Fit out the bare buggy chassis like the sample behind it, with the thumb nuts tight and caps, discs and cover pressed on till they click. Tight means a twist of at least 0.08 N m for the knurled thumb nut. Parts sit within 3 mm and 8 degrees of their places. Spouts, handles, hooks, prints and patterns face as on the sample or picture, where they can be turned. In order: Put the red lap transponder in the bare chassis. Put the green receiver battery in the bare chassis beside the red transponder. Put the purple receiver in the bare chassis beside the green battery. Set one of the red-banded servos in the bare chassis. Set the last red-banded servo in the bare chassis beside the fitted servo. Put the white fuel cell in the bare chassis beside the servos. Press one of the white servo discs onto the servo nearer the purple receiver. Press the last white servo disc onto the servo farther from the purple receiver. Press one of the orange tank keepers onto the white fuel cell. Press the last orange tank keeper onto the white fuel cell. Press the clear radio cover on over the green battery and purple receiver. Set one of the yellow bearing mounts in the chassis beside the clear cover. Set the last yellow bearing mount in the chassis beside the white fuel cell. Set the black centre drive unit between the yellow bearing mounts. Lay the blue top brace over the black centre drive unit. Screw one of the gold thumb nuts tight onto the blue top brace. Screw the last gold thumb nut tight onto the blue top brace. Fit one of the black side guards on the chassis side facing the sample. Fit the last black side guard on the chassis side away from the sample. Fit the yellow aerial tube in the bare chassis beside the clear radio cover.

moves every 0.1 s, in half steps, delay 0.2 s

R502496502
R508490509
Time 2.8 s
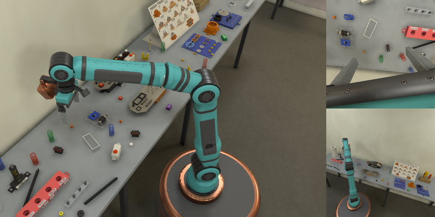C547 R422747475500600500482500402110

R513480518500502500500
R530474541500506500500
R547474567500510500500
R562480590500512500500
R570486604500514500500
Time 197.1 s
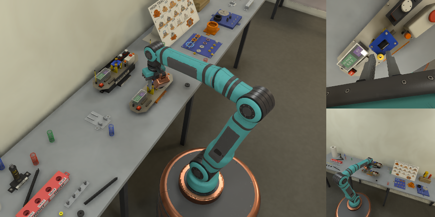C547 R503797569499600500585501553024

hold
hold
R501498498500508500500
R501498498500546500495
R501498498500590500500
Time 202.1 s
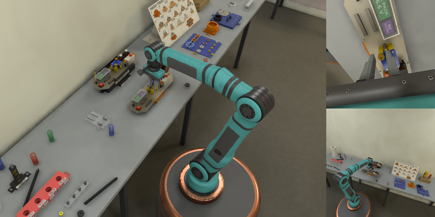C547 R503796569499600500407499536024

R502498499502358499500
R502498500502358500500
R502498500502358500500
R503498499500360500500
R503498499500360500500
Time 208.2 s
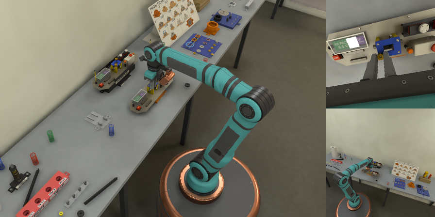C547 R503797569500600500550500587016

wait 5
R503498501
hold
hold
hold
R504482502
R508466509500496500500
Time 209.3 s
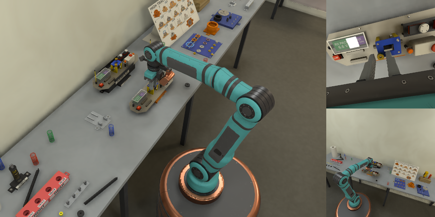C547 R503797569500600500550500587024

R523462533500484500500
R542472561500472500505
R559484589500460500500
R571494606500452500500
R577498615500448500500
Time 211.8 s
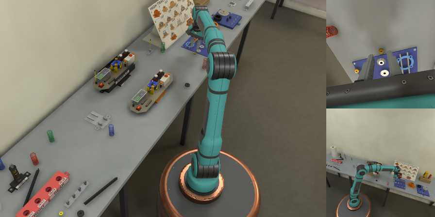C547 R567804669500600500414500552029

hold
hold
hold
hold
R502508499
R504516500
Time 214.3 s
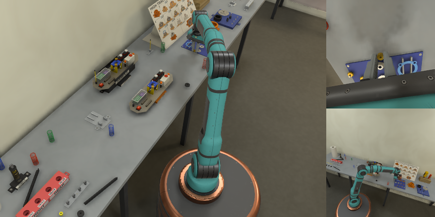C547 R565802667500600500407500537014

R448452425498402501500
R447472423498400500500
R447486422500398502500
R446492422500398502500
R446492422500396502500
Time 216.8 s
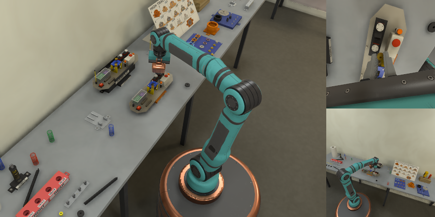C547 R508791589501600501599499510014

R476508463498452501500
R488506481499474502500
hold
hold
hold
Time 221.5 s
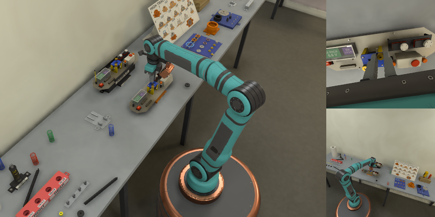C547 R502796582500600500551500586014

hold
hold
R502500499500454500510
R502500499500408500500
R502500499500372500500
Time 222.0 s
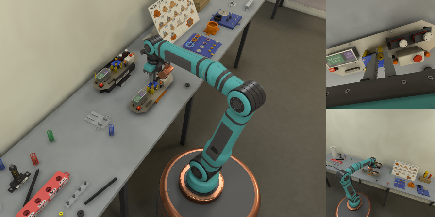C547 R502796582500600500551500586018

R502498499500362500500
R502498498500358500500
R502498498500358500500
R502498498500356500500
R503498499500356500500
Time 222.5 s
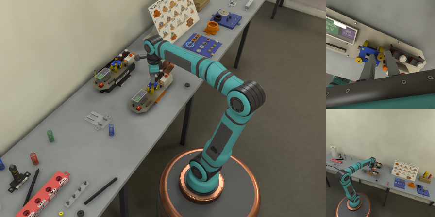C547 R502797582500600500468500595024

R501498498502356501500
R501498499501358501500
R501496497501358502500
R502496499500356500500
R502498498500356500500
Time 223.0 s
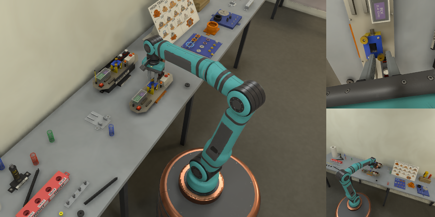C547 R502797582500600500401500511024

R502498498500356500500
R503498499500358500500
R503498499500358500500
R501498498499356502500
R502498499498356501500
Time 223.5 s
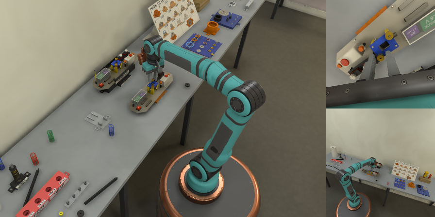C547 R502797582500600500432500427024

R502498499500356500500
R502498500500356500500
R502498498500356500500
R502498498500358500500
R501498498499358502500
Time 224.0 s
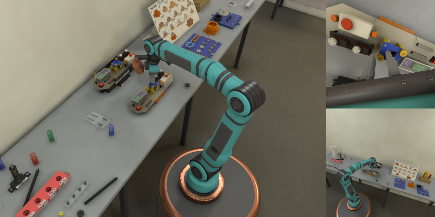C547 R502797582500600500529500404024

R501498498500358500500
R501498499500356500500
R502498499500356500500
R502498499500356500500
R502498500500364500500
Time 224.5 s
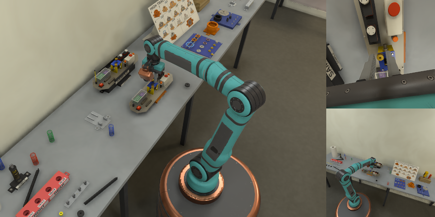C547 R502797582500600500599500486024

R502498500500402500500
hold
R501498498
R501496498500496500486
hold
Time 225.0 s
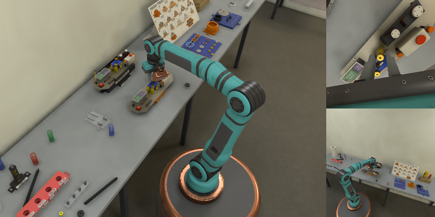C547 R502797582500600500588500547024

hold
hold
R501498498500508500500
R501498498500546500495
R501498498500590500500
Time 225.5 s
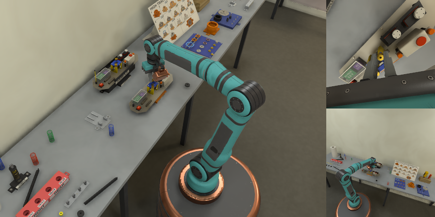C547 R502797582500600500588500547014

R503498499500622500500
R502498499500636500500
R502498498500642500500
R504498498500644500500
R504498499500644500500
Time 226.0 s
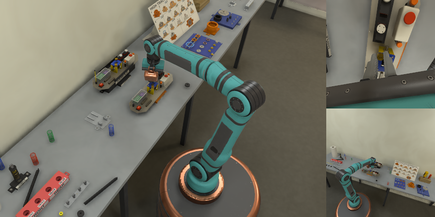C547 R502797582500600500595500469014

R503498498500644500500
R503498497500642500500
R504498498500642500500
R503498497500644500500
R505498497500644500500
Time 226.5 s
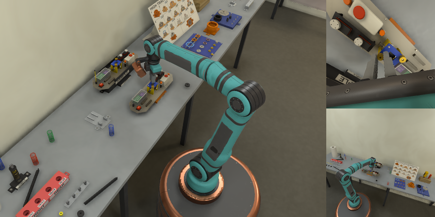C547 R502797582499600500522500402014

R504498496500644500500
R504498497500644500500
R503498497499644498500
R503498498499642498500
R504498496499642499500
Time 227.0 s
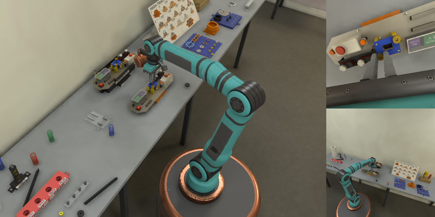C547 R502797582500600500420500440014

R502498497500644500500
R503496497500644500500
R503496496500644500500
R504496496498642500500
R503496495498642501500
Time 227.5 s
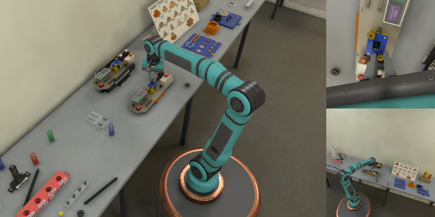C547 R502797582500600500407500538014

R503496496498644501500
R502496496499644498500
R502496497498644499500
R502496496498644499500
R503496497500644500500
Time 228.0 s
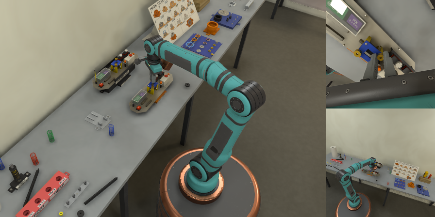C547 R502797582500600500485500599014

R502496496500636500500
R502496498500596500500
R501496497498552501500
hold
hold
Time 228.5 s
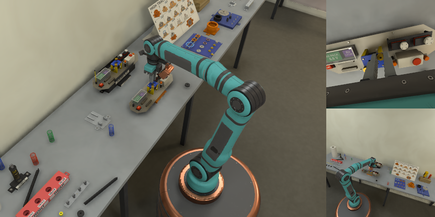C547 R502797582500600500555500584014

R502496496500502500500
hold
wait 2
R503496498500454500510
R503496498500408500500
R502496499500372500500
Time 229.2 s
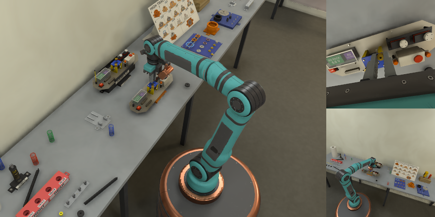C547 R502797582500600500555500583014

R501498497500360500500
R500500498500356500500
R502498498500356500500
R502498498500356500500
R503498499502358501500
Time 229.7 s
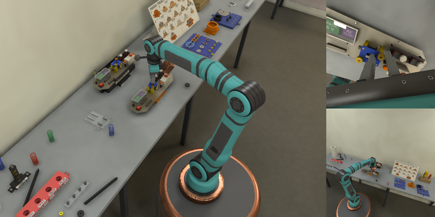C547 R502797582500600500459500591024

R501498498502358501500
R501498499501356501500
R502498499500356500500
R502498499500356500500
R502498500500356500500
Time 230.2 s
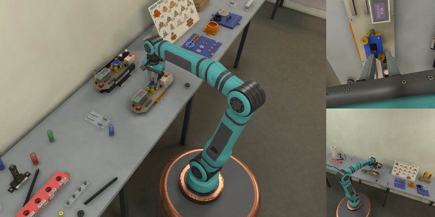C547 R502797582500600500401500511024

R502498498500356502500
R501498498499358502500
R501498498500358500500
R501498498500358500500
R502498499500356500500
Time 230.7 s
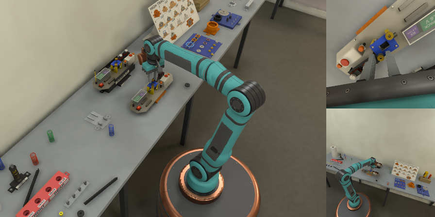C547 R502797582500600500432500427024

R502498499501356502500
R502498500500356502500
R502498498500356500500
R502498498500356500500
R503498499500358500500
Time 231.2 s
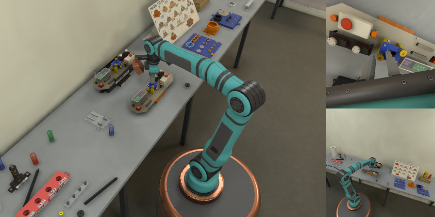C547 R502797582500600500528500404024

R503496499500358500500
R501496499500358500500
R502498499500356500500
R502498499500356500500
R502498500500364500500
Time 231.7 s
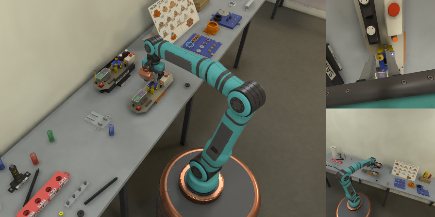C547 R502796582499600500597501475024

R500498498500402500500
R501498498
hold
R503498499500496500486
hold
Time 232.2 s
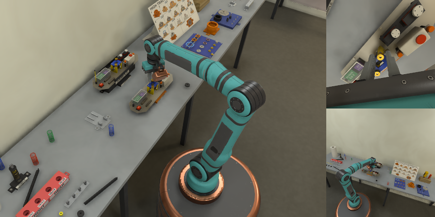C547 R502797582499600500588501547024

hold
hold
R501498498500508500500
R501498498500546500495
R501498498500590500500
R503498499500622500500
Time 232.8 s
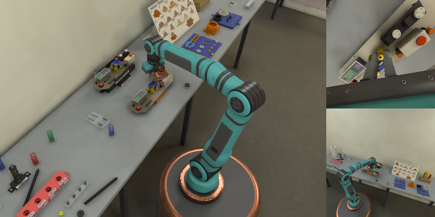C547 R502797582499600500589501545014

R502498499500636500500
R502498498500642500500
R504498500500644500500
R504498499500644500500
R503498498500644500500
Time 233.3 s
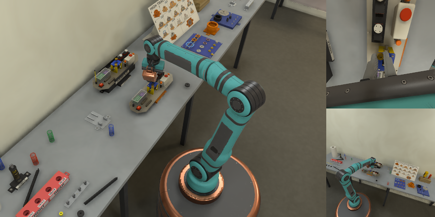C547 R502797582500600500591500459014

R504498499500642500500
R504498498500642500500
R505498498500644500500
R505498497498644500500
R504498496498644500500
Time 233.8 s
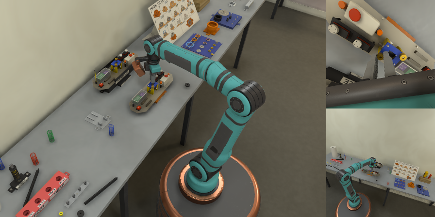C547 R502797582499600500512500401014

R506498497500644498500
R505498496499644498500
R505498497499642498500
R504498496499642499500
R503498495498642499500
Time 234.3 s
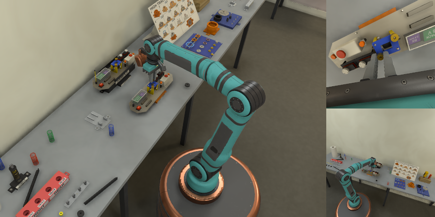C547 R502797582499600500420499440014

R504496495498644499500
R503496496498644498500
R504496496498644498500
R503496495499644498500
R503496496500644500500
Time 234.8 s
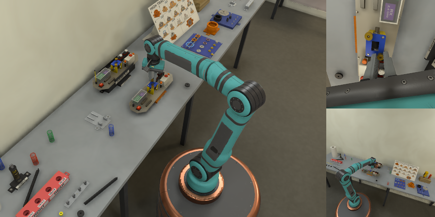C547 R502797582499600500407499538014

R502496496500642500500
R501496496500642500500
R502496496498642499500
R501496496498644499500
R502496496498636500500
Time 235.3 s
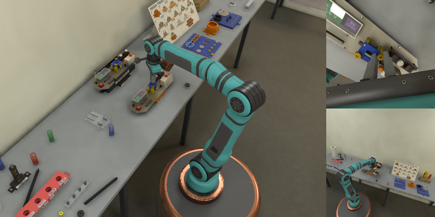C547 R502797582500600501485499599014

R502496498498598500500
R501496497498554501500
hold
hold
hold
